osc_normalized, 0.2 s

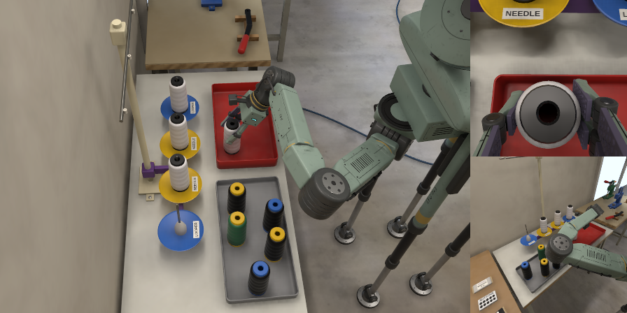R 655 -164 94, 52 -5 -85, -10 -99 0, 50. Camera 831 742 1249, -12 -57 -81, -98 18 2

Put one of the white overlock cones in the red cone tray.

[0.001, -0.001, -0.015, 0.000, 0.000, 0.000, 0.32]
